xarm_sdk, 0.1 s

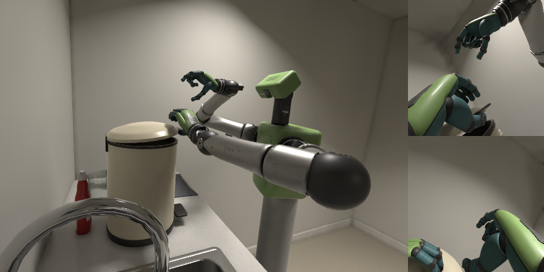R 447 38 538, 71 41 -57, 50 27 82, 47, tips 15 5 123, 15 89 124, 6 44 74, -10 40 66, -21 39 59. L 471 83 397, 49 -78 -39, -18 34 -92, 34, tips 15 -22 125, 21 -71 125, 4 -71 125, -12 -72 122, -27 -74 109. Camera 416 863 496, -5 -98 -17, -100 4 7
right.set_servo_cartesian([446.7, 38.2, 538.3, 124.6, -0.7, 119.4])
right.set_gripper_position(414)
right.move_thumb(14.9, 4.7, 123.5)
right.move_index(14.9, 89.4, 123.7)
right.move_middle(6.1, 43.6, 74.3)
right.move_ring(-9.7, 40.3, 65.9)
right.move_little(-21.4, 38.8, 59.2)
left.set_servo_cartesian([471.2, 83.2, 397.2, -112.7, 1.5, -148.3])
left.set_gripper_position(302)
left.move_thumb(14.9, -22.0, 124.5)
left.move_index(21.0, -71.2, 125.4)
left.move_middle(4.1, -71.0, 125.3)
left.move_ring(-12.4, -71.8, 121.6)
left.move_little(-27.4, -74.1, 109.1)

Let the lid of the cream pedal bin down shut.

right.set_gripper_position(418)
right.move_thumb(14.9, 4.5, 123.5)
right.move_index(15.1, 89.2, 123.5)
right.move_middle(6.1, 44.0, 73.5)
right.move_ring(-9.7, 40.4, 65.4)
right.move_little(-20.6, 39.0, 58.5)
left.set_servo_cartesian([468.8, 81.7, 375.3, -112.4, 4.0, -148.3])
left.set_gripper_position(294)
left.move_thumb(14.9, -22.0, 124.4)
left.move_index(20.9, -70.5, 125.6)
left.move_little(-27.3, -74.0, 109.1)
